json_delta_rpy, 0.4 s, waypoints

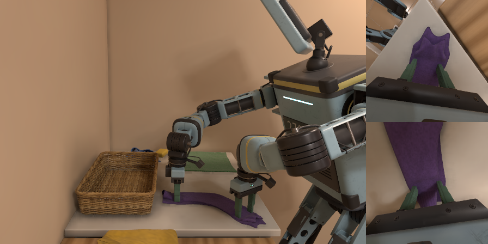R 546 -105 816, 0 0 -100, 21 98 0, 49. L 345 55 816, -1 -1 -100, 93 37 -1, 50. Base. Camera 790 909 1337, -24 -94 -22, -97 24 3

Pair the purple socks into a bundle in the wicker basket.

{"right": {"position": {"x": -2.0, "y": -0.3, "z": 25.9}, "rotation": {"roll": -0.1, "pitch": 0.1, "yaw": 0.2}}, "left": {"position": {"x": 2.7, "y": 3.6, "z": 25.4}, "rotation": {"roll": 0.3, "pitch": 0.4, "yaw": 1.7}, "grip": 0.46}, "base": {"forward": 0.0, "left": -0.1, "turn_left": 0.0}}
